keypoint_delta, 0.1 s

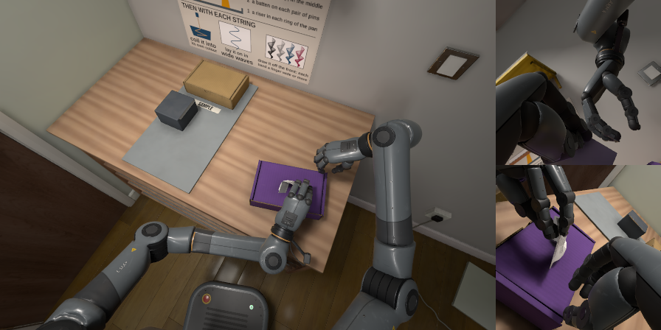R 232 653 309, -2 100 1, -98 -2 19, 19, tips 16 29 123, 25 65 125, 6 65 124, -14 65 121. L 157 642 245, 42 33 85, -14 95 -29, 0, tips 12 -44 121, 23 -42 122, 6 -53 126, -12 -46 120. Base. Camera 1636, -3 89 45, 100 3 0

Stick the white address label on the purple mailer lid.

R500500500505501499496501501t500500500i500500500m500500500r499501500 L500485500500500500500500500t506486495i500504498m500508496r500501500 B500500500
